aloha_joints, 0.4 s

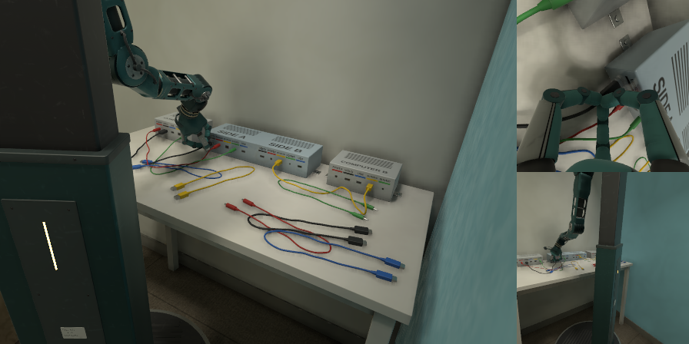R joints 34 7 71 32 -75 42, 449 -187 34, 40 -31 -87, -10 -95 29, 1, tips 0 -10 137, 5 3 133, -9 5 137. Torso joints 840. Base. Camera -635 -320 454, 90 -5 -43, -3 -100 5
[0.595, 0.130, 1.238, 0.566, -1.307, 0.730, 0.00, 0.000, -0.010, 0.137, 0.005, 0.003, 0.133, -0.009, 0.005, 0.137, 0.840, 0.000, 0.000, 0.000]

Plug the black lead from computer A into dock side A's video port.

[0.596, 0.192, 1.153, 0.569, -1.286, 0.716, 0.03, 0.000, 0.007, 0.123, -0.010, -0.006, 0.119, 0.012, -0.007, 0.116, 0.840, 0.000, 0.000, 0.000]
